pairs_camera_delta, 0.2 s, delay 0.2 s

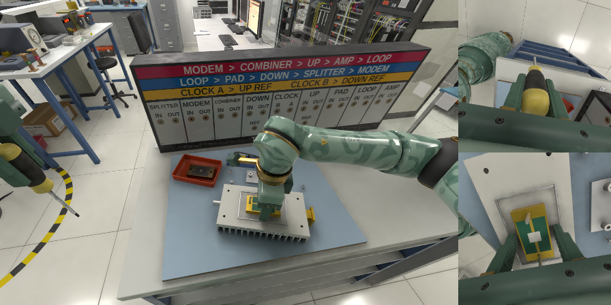R 88 131 468, -1 72 69, 14 -69 71, 56. L -327 28 298, 0 72 69, -16 -68 71, 29. Base. Head -7 44. Camera 492, 0 -72 -70

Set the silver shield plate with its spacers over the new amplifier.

R: position x=+0 y=-12 z=-11 rotation rx=+0.0 ry=+0.0 rz=-0.1 | L: position x=+0 y=+0 z=+0 grip=-29 | base forward=+0 left=+0 turn_left=+0.0
